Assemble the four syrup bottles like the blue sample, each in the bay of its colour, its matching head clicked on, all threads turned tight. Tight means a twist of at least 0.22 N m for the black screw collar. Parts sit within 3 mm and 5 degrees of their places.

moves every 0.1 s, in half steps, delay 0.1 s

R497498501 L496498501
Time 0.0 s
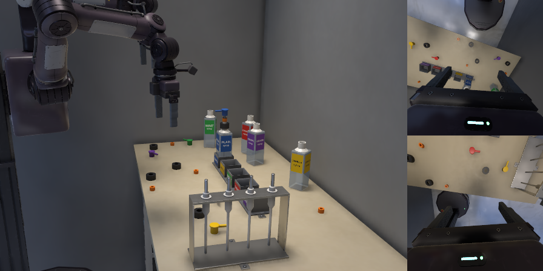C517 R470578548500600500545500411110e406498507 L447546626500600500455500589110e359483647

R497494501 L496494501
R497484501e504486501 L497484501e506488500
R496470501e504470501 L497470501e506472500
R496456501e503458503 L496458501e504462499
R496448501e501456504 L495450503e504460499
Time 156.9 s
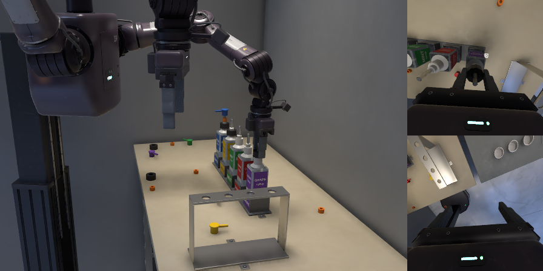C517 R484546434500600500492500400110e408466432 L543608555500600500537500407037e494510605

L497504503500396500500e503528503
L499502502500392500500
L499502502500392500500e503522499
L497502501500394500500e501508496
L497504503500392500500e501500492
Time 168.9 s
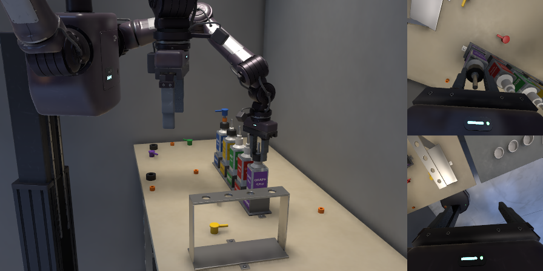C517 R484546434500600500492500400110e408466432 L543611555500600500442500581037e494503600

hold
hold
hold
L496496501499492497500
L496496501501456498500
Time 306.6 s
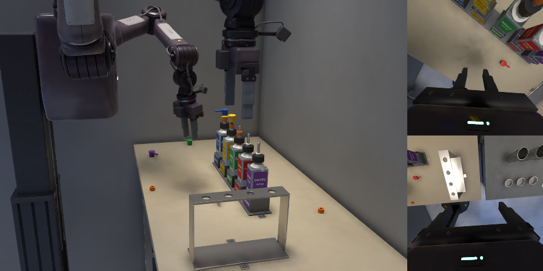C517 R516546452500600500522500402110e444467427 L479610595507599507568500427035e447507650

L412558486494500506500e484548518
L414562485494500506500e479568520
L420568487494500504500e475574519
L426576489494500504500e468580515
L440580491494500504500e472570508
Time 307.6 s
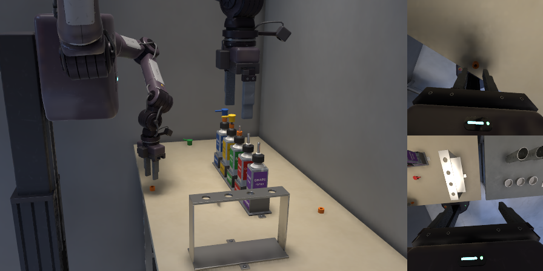C517 R516546452500600500522500402110e444467427 L451644591499600500568500427035e438537655

Le498502499
hold
hold
hold
L500508500
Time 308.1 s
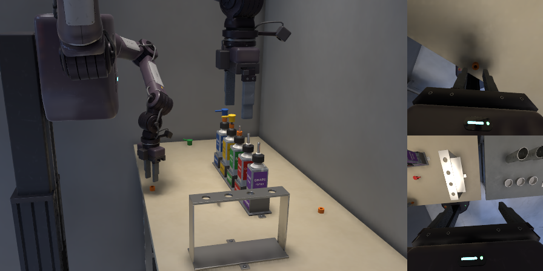C517 R516546452500600500522500402110e444467427 L451645591499600500568500427035e437537655

L500516500
L498522499
L498526499
L498526499
L497526501
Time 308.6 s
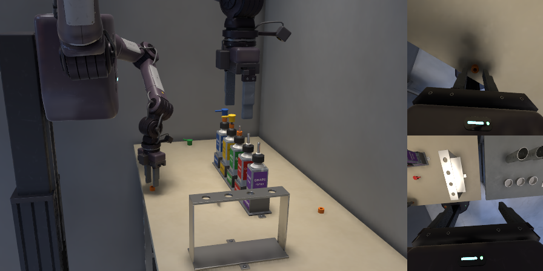C517 R516546452500600500522500402110e444467427 L451652591499600500568500427035e439540653

L497522501
L497516501
L498508499
hold
hold
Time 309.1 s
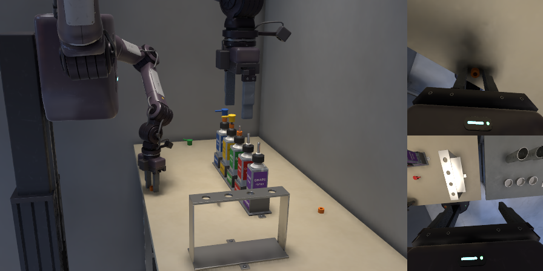C517 R516546452500600500522500402110e444467427 L451655591499600500568500427035e439542653

L499498502500500500476
hold
L498500499
hold
hold
hold
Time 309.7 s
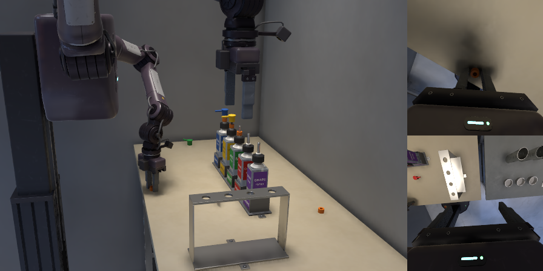C517 R516546452500600500522500402110e444467427 L451655591499600500568500427018e439542652

hold
hold
L497496501
L497484501500500500490
L500466500
L507440498500504500500
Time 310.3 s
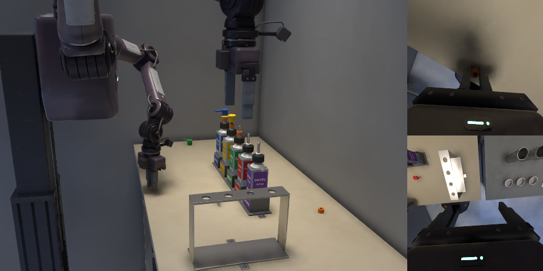C517 R516546452500600500522500402110e444467427 L451649591499600500568500427018e438540653

L517420493500506500500
L536416486500510500500e529458495
L553420479500512500500
L567428473502514501500
L574436471502514501500
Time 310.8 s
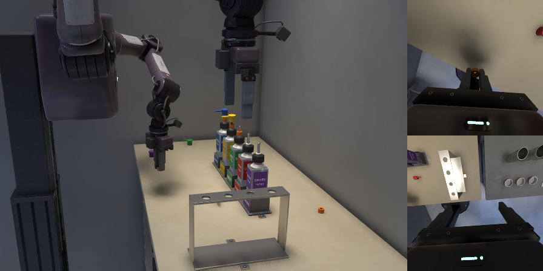C517 R516546452500600500522500402110e444467427 L465628585499600500560500420018e446530651

L577440470500514500500
L577444470500514500500e556454463
L579448469500514500500e558448458
L583448470500514500500e551450453
L583450470498512499500e542446453
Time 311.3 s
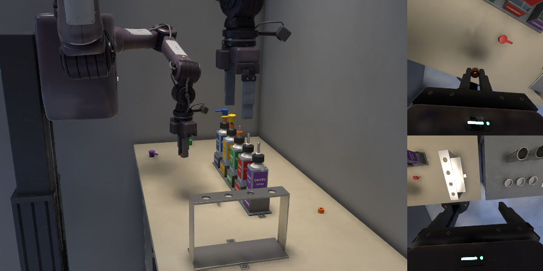C517 R516546452500600500522500402110e444467427 L488613577499600500549501413018e461518640

L584452468499512497500e539448450
L584452468501514498500e540446439
L583454470500514500500e537452438
L583456470500514500500e532466441
L584456468499514497500
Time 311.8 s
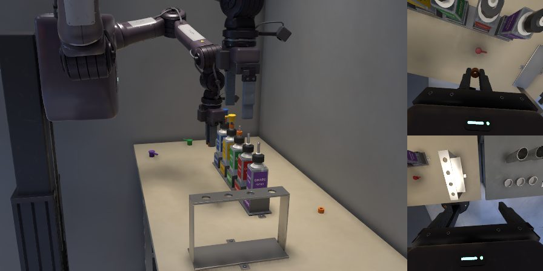C517 R516546452500600500522500402110e444467427 L512600567499600500537500407018e471505625

L586456469499514497500
L586458469500512500500
L584462468500512500500e527476410
L584468468501514498500e521476402
L576478472501512498500
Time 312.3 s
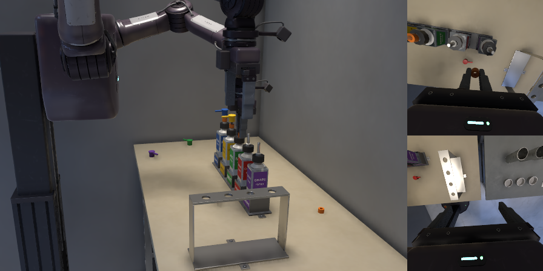C517 R516546452500600500522500402110e444467427 L536591558499600500525501403018e477499603

L562494478499506497500
L535510490499502497500
L513518500
L501512503
hold
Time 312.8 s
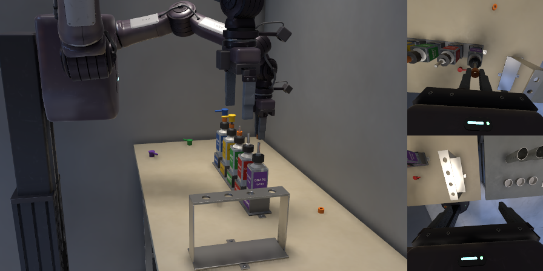C517 R516546452500600500522500402110e444467427 L543593555500600500523500403018e480503592

hold
hold
hold
hold
hold
L494500504
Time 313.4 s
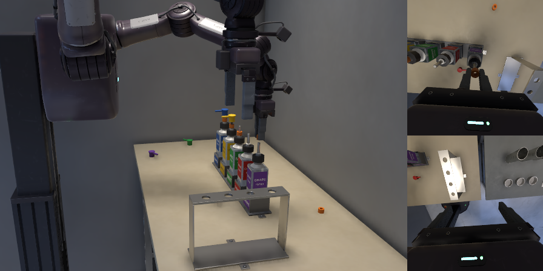C517 R516546452500600500522500402110e444467427 L543593555500600500523500403018e480503592

hold
hold
hold
hold
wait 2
L495502503
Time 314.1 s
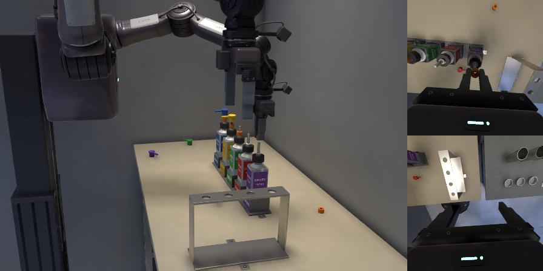C517 R516546452500600500522500402110e444467427 L543593555500600500523500403018e480503592

L496508501
L496516501
L496522501
L496526501500500500500
L497528503
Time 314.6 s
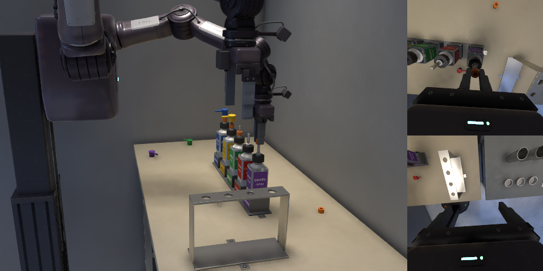C517 R516546452500600500522500402110e444467427 L543599555499600500523500403018e481506592

L497526503
L495522503
L495518503
L497512501
hold
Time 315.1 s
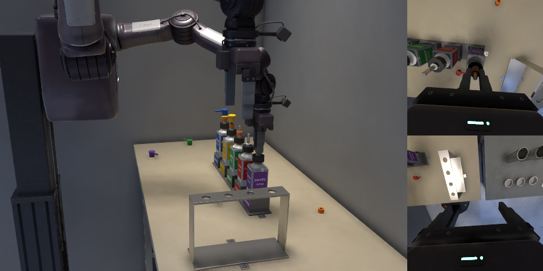C517 R516546452500600500522500402110e444467427 L543605555499600500523500403018e481509592

hold
hold
L495500503500500500528
hold
hold
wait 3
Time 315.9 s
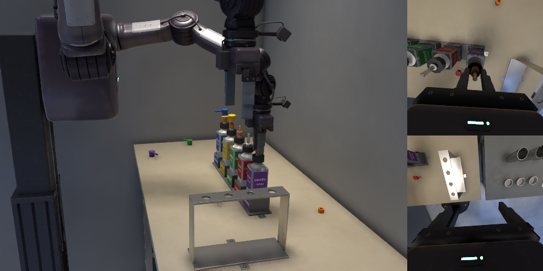C517 R516546452500600500522500402110e444467427 L542605555499600500523500403046e481509592

hold
hold
L497488501
L497474501
L494454506500498500500
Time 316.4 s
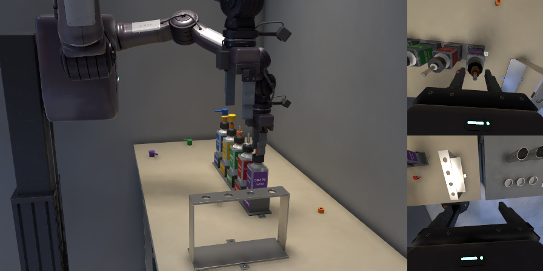C517 R516546452500600500522500402110e444467427 L543601555499600500523500403046e481508592

L487434513500496500500
L474436527500490500500
L454456550500480500500
L440480569500470500500
L436498576499466502500e471492589
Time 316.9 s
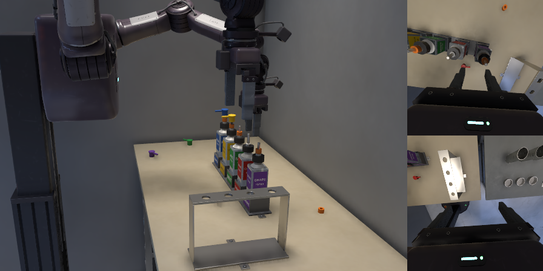C517 R516546452500600500522500402110e444467427 L533590567500600500540500409046e476499608

L436512576499464502500e466500586
L436518574500464500500e463508583
L437520572500464500500e458512579
L437520572500464500500
L437522572500464500500
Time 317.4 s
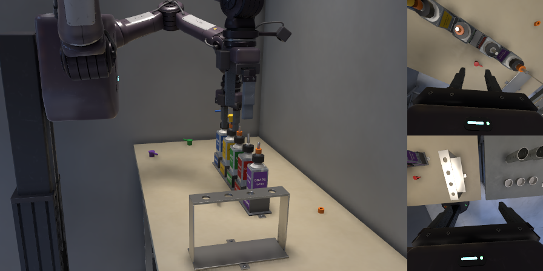C517 R516546452500600500522500402110e444467427 L518594586500600500567500426046e464501632

L439526573500466500500
L438528575499466502500
L439528573499464502500
L437526572500464500500e438518549
L437528572500464500500e433514546
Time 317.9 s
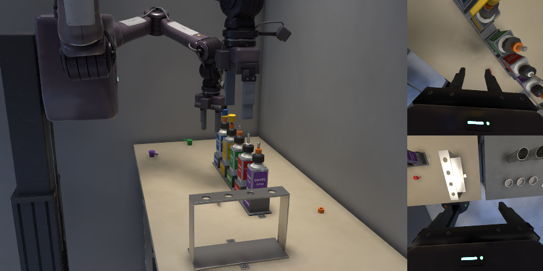C517 R516546452500600500522500402110e444467427 L501602606500600499588500452046e447506650

L439528571500464500500
L439528573502464501500
L439528573502464501500
L439530571500464500500
L438532570500464500500
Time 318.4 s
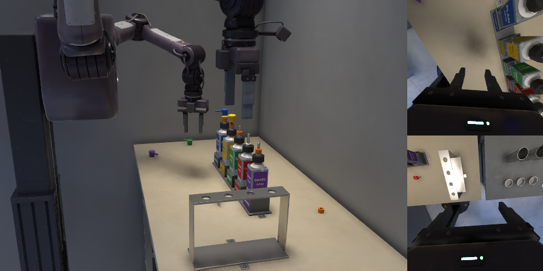C517 R516546452500600500522500402110e444467427 L483611628500600499599500489046e426513660

L439530571500464500500
L439530571500464500500
L439532571502464501500
L440532569502466501500
L441530567500466500500
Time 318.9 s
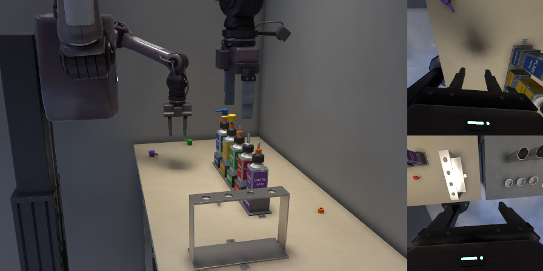C517 R516546452500600500522500402110e444467427 L467620647500600499597500523046e403521663

L440532569500464500500
L440532569500464500500
L440534569500464500500
L442534570502464501500
L443536568502464501500
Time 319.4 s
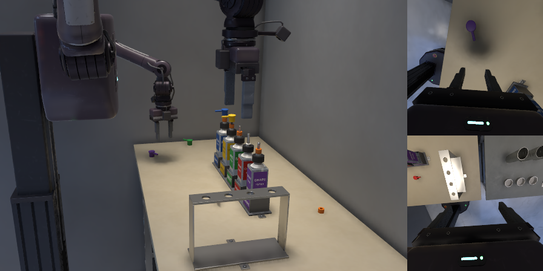C517 R516546452500600500522500402110e444467427 L453629665500600499586500552046e388524660

L443540566500464500500
L444544562500468500500e494494500
L451546556502476501500e507490504
L466542540503486499500e517494506
L483532520501494498500
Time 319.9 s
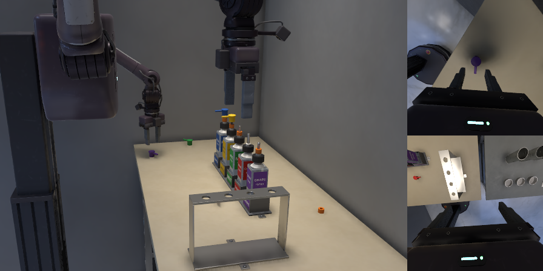C517 R516546452500600500522500402110e444467427 L439642682500600500569500572046e387523660

L492520506
hold
hold
hold
hold
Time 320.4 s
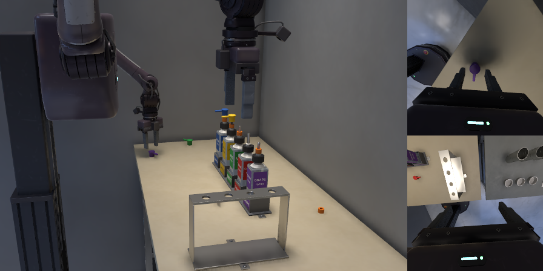C517 R516546452500600500522500402110e444467427 L439644682500600499569500572046e388523660

hold
L501498496
L502498494
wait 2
L499498497
L501506498
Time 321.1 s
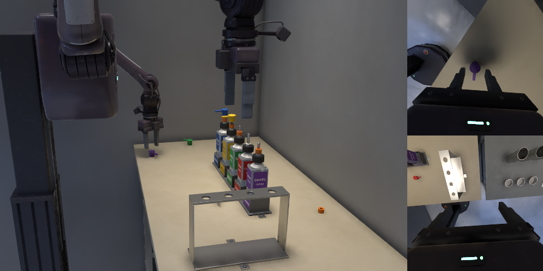C517 R516546452500600500522500402110e445467427 L439644682500600500569500572046e389523661

L501514496
L499520496
L499524497
L499524497
L499522497
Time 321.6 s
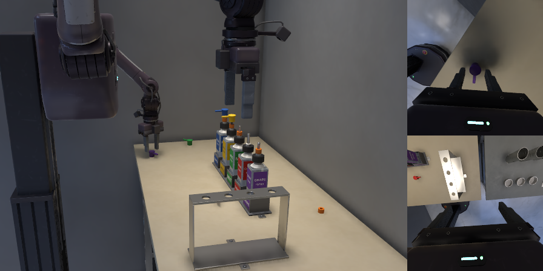C517 R516546452500600500522500402110e445467427 L440649681500600499569500572046e394524662

L496520499
L498514499
L498506499
hold
hold
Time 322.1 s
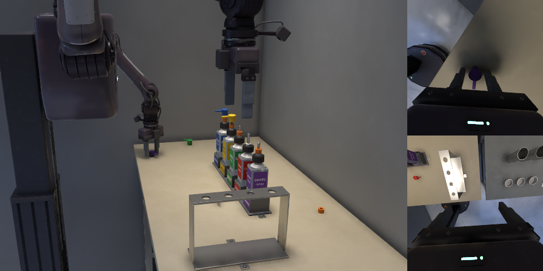C517 R516546452500600500522500402110e444467427 L440654681500600499569500572046e397525662

L501498498500500500460
L501498498500500500460
L499498497500500500460
L499498497500500500460
L499498497500500500470
hold
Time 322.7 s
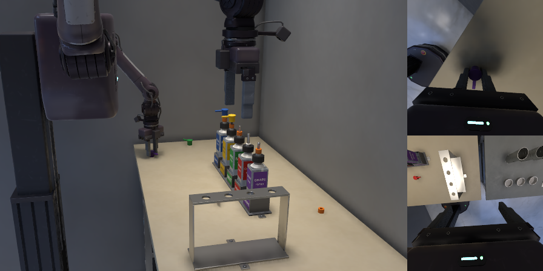C517 R516546452500600500522500402110e444467427 L440654681500600499569500572027e397525662

L498496499
L498482499
L501462496
L509436486500506500500
L519418473500516500500
